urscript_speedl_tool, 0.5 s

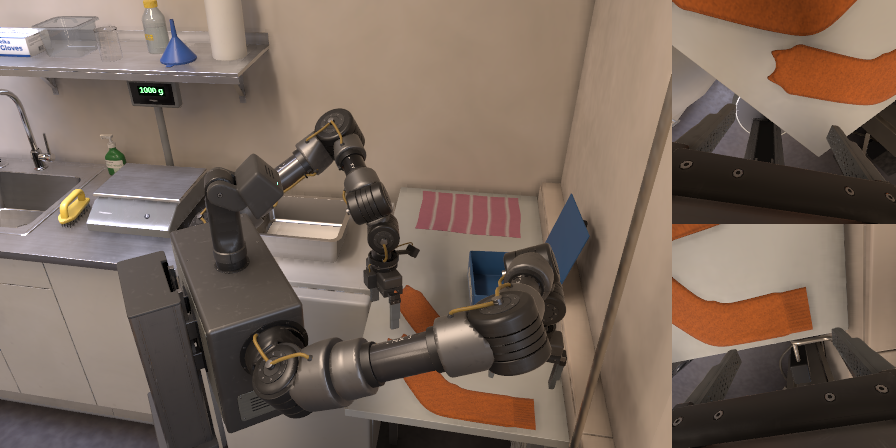R 347 933 853, -7 100 2, 97 7 -23, 110. L 78 929 1069, 1 100 -10, 32 -9 -94, 110. Base. Camera 1055, -2 54 84, 100 4 0

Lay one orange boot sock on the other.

speedl(in_tool([0.001, 0.009, 0.008, 0.00, 0.00, 0.00]), a=5) # right
rq_move(51) # right
speedl(in_tool([0.012, -0.007, 0.013, 0.02, 0.03, -0.02]), a=5) # left
rq_move(51) # left
set_base([0.000, 0.000, 0.000])
